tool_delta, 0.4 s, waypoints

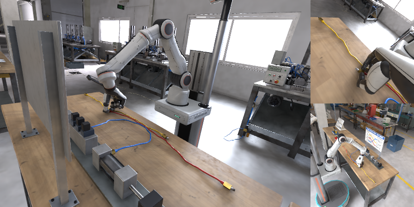R -240 445 956, -16 99 -4, 37 10 92, 0, tips 25 51 154, 26 82 155, 9 62 98, -14 58 87, -30 57 78. Base. Camera 445, 4 35 94, 99 -11 0

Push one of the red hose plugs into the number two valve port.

R502498494500500500500t500503499i500496499m500500499r500500500l501500500 B500500500
